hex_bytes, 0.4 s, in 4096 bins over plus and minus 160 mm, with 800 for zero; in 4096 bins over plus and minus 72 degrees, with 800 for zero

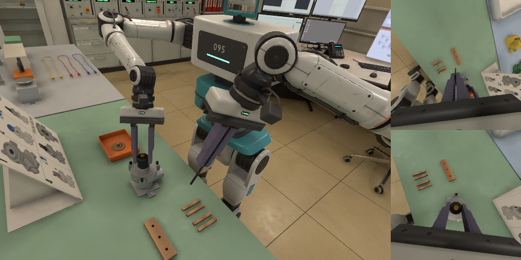R -129 487 520, 3 91 -41, -100 0 -6, 35. L 47 331 364, -34 94 1, -90 -32 -30, 4. Base. Camera 612, 5 57 82, 100 -8 0

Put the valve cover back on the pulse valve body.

800800800800800800880800800800800800800FFF800800800
